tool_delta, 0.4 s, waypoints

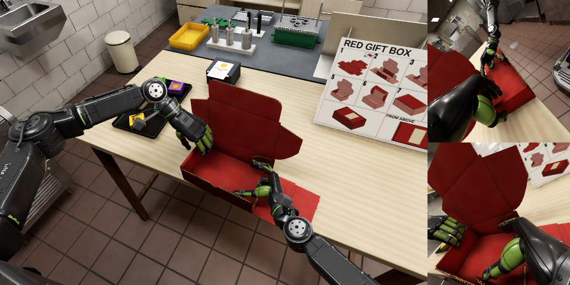R 63 651 395, -80 33 50, 53 -1 85, 96, tips 16 -13 123, 24 105 125, 6 107 125, -10 41 66, -22 39 59. L -93 621 485, 7 100 2, -86 5 51, 37, tips 15 -21 124, 21 -73 126, 4 -73 125, -13 -73 122, -27 -75 109. Base. Camera 1549, -4 77 64, 100 5 0

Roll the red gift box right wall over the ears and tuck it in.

R499500499t499499499i500501500m499500500r500500500l500500500 L501500499500500500501t500500500i500499500m500500500l500500500 B500500500
